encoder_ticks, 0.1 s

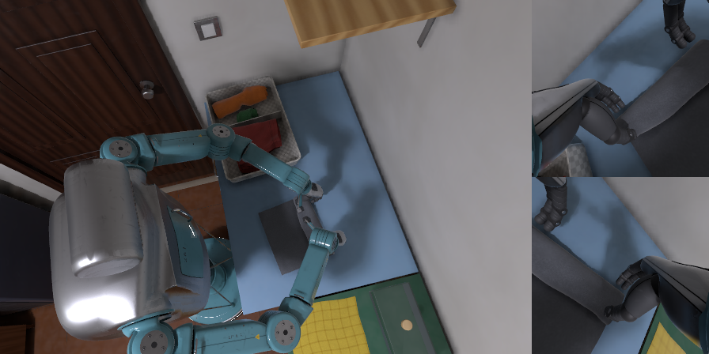R joints 66 17 -79 65 50 -68 52, 551 -107 869, -32 0 -95, 95 0 -32, 48, tips 15 16 124, 21 78 125, 4 78 125. L joints 64 12 -77 64 47 -71 53, 542 71 869, -33 0 -95, -95 0 33, 47, tips 15 -16 124, 21 -78 125, 4 -78 125. Torso joints 382. Base. Camera 363 -256 2044, 5 37 -93, 95 -32 -7
2799,2247,1145,2791,2618,1272,2634,48,15,16,124,21,78,125,4,78,125,2780,2190,1174,2775,2578,1237,2653,47,15,-16,124,21,-78,125,4,-78,125,382,0,0,2048

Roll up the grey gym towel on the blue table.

2794,2211,1150,2703,2649,1285,2580,48,15,16,124,21,79,125,4,78,125,2776,2155,1180,2688,2603,1255,2604,48,15,-16,124,21,-78,125,4,-78,125,382,0,0,2048
